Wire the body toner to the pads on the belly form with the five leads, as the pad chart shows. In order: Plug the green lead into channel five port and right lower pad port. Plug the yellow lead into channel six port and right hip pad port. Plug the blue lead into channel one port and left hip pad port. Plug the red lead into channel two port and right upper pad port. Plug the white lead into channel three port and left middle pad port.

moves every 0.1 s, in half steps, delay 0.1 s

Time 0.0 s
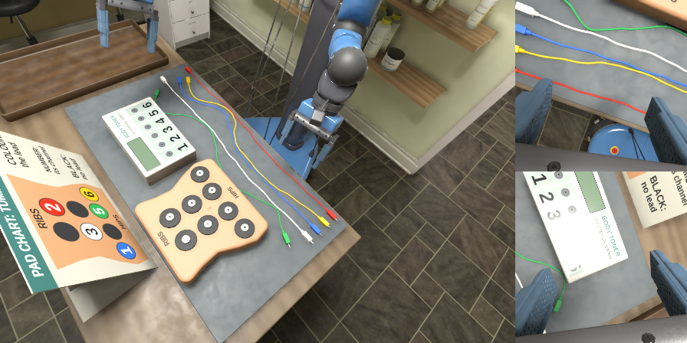C557 R439610406490587451418465455094e489593492 L546639358478593470423502563094e583607448

hold
B501503502
B502511506
B503522511
B505533517
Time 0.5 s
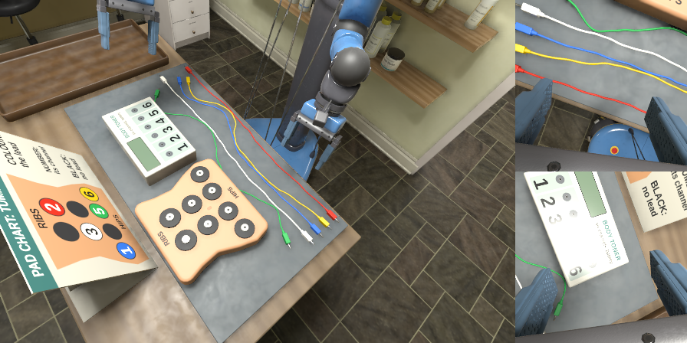C557 R443610398492586450419465453094e491593487 L552638353479593469421502561094e586607444

B506543522
B507550526
B508555528
B508558530
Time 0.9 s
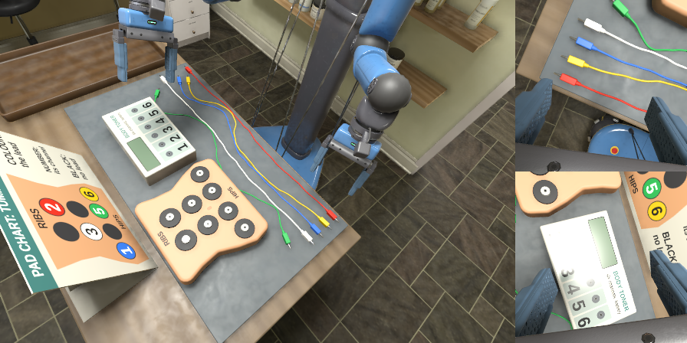C557 R464610367495587450423465447094e502593462 L576639331481593468416502555094e600607427

B508558530
B507557530
B507554529
B507549526
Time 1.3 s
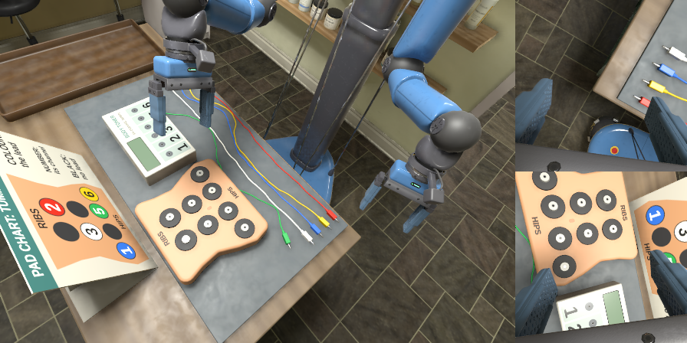C557 R485610340499587450427465441094e518593434 L600639313484593467412502548094e619607409

B506541522
B505532517
B503523512
B502512506
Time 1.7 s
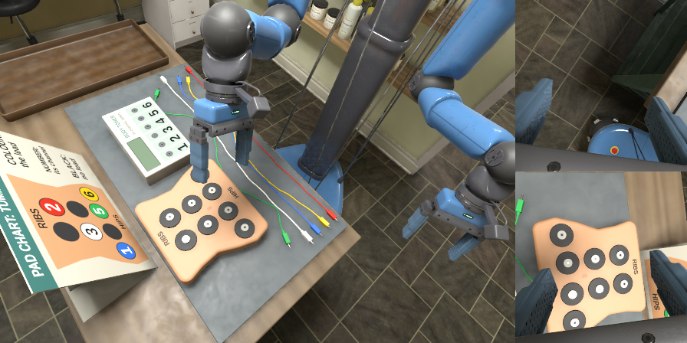C557 R503610321502587451431465437094e529593418 L619639301485593466410501543094e631607398

hold
hold
hold
hold
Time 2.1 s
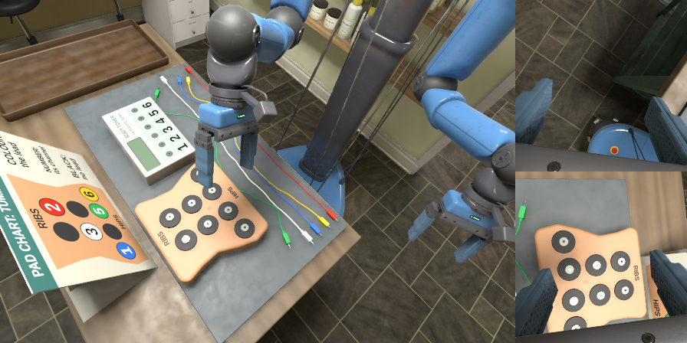C557 R502610322502587450431465437094e530593418 L618639302486593466410502543094e632607398

hold
hold
R503504499 L503504499 B500500500
R499516502e500516500 L499514502e500516500
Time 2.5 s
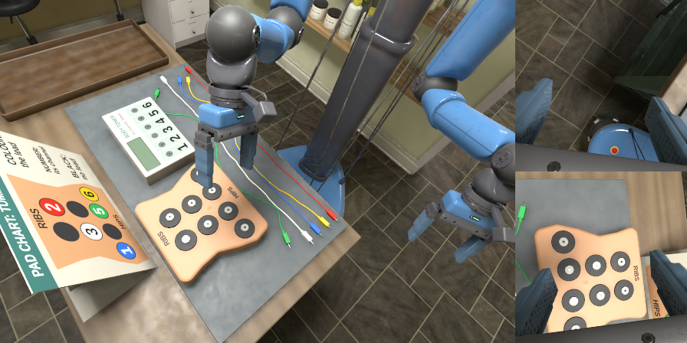C557 R503611321502587450431465437094e530593418 L618640301485593466410501543094e632607398

R497532503e500534500 L497530503e500534500
R497544503e500544500 L497544503e500542500
R500550500e501544503 L500552500e501542503
R501548498e501542503 L503550499e499542502
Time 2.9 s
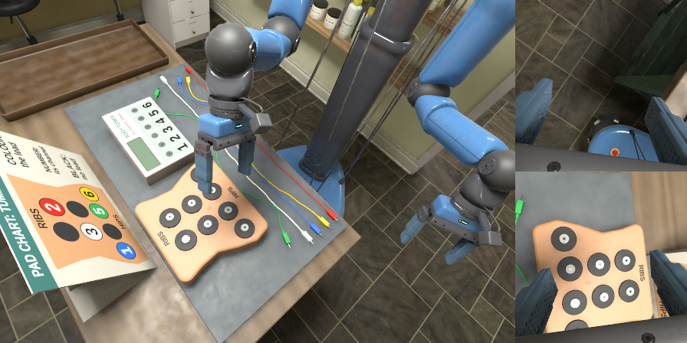C557 R502621322502587450431465437094e530602418 L618650302486593466410502543094e632615398

R503542499e500542500 L503542499e500540500
R502538501e500540500 L500536500e501540498
R499534502e499538497 L500534500e501540498
R497524501e498536495 L500524500e499540496
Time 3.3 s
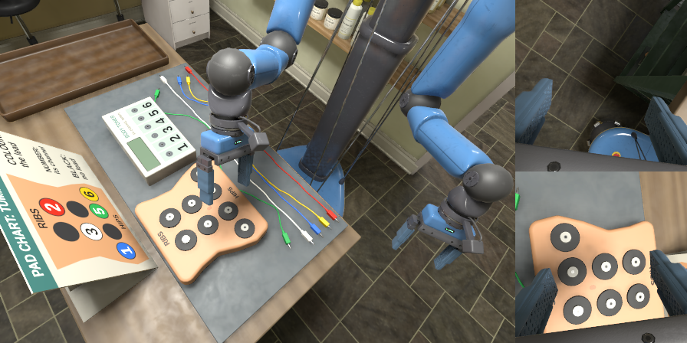C557 R502630322502587450431465437094e530611418 L618658301486593466410502543094e632624398

R500510500 L500510500
hold
hold
hold
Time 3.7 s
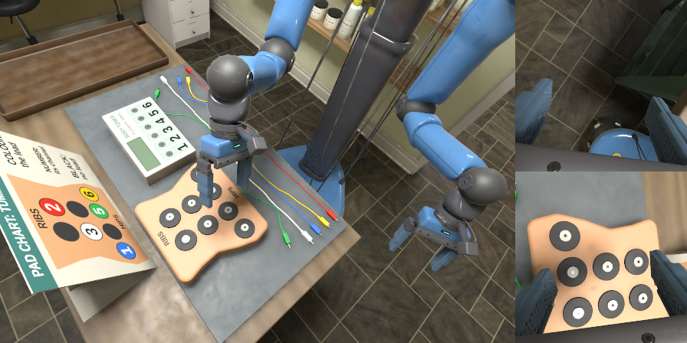C557 R502630322502587450431465437094e530613418 L618659301486593466410502543094e632627398

hold
R498500499501480511500 L499500502496520492500
R498500499498458525500 L500500500493546483500
R500500500498436537500 L500500500490570473500
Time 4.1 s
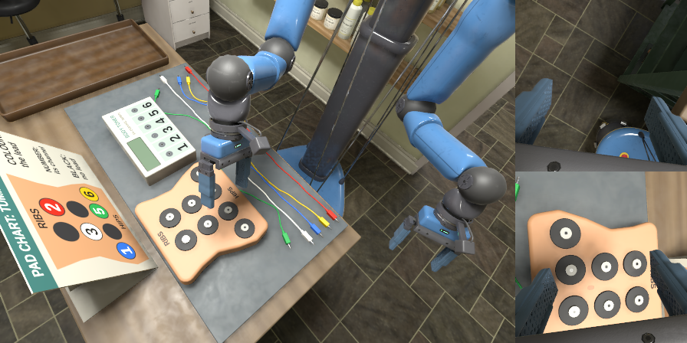C557 R502630322502587450445459427094e530613418 L618659301486593466418508557094e632627398

R502500501498418548500 L500500500488588468500
R500498500497408552500 L500500500484598465500
R499500502498410550500 L500500500485600463500
R500500500498428542500 L499500502485600463500
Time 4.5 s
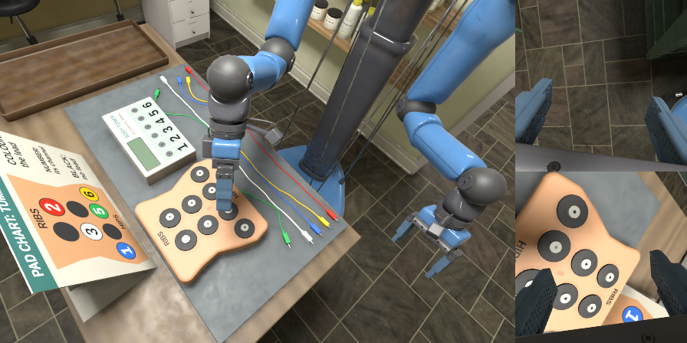C557 R502630322502587450524451416094e529613418 L618659301486593466489533594094e632627398

R500500500498448531500 L500500500484598465500
R498502506502466520500 L500500500484598465500
R495506513504480514500 L500500500485600463500
R488508521505480516500 L500498500485600463500
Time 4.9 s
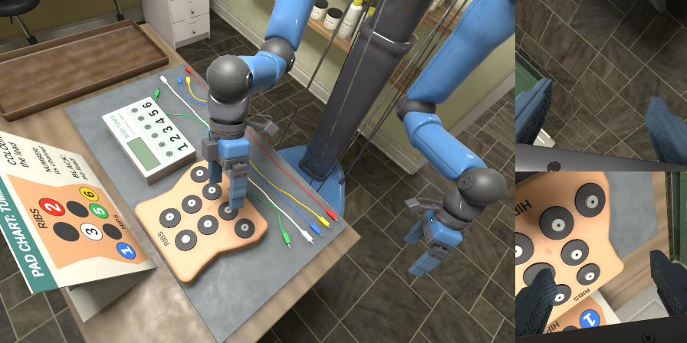C557 R502631323501587451548457424094e530613418 L618659301485593466556536575094e632627398

R481512530507476522500 L500498500485600463500
R476512534511474525500 L500500500485598463500
R472514539512474525500 L500500500484598465500
R467514546512476527500 L502500501484598465500
